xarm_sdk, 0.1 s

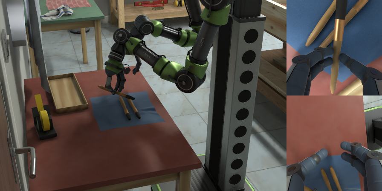R 324 -199 850, 0 0 -100, -99 16 0, 24, tips 0 -21 145, 12 20 147, -12 20 147. L 422 -50 829, -4 -3 -100, 81 58 -5, 8, tips 0 17 145, 12 -8 146, -12 -8 147. Base. Camera 704 1566 1650, -22 -86 -46, -97 25 -1
right.set_servo_cartesian([324.4, -199.5, 849.9, -179.9, 0.0, -99.1])
right.set_gripper_position(161)
right.move_thumb(0.0, -21.0, 145.0)
right.move_index(11.5, 20.1, 146.8)
right.move_middle(-11.5, 20.1, 146.8)
left.set_servo_cartesian([422.4, -50.2, 829.4, -177.2, -0.3, 125.7])
left.set_gripper_position(53)
left.move_thumb(0.0, 16.5, 144.7)
left.move_index(11.5, -8.5, 146.3)
left.move_middle(-11.5, -8.5, 146.9)
base.move(0.0, 0.0, 0.0)

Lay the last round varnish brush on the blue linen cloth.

right.set_servo_cartesian([324.3, -199.3, 849.9, -179.9, -0.1, -99.1])
right.move_thumb(0.0, -21.1, 144.9)
right.move_index(11.5, 19.6, 147.0)
right.move_middle(-11.5, 19.6, 147.0)
left.set_servo_cartesian([390.9, -31.4, 827.1, -177.1, -0.3, 114.1])
left.set_gripper_position(0)
left.move_thumb(0.0, 4.4, 140.1)
left.move_index(11.5, 1.4, 142.2)
left.move_middle(-11.5, 3.0, 142.2)
base.move(-0.1, 0.0, 0.0)
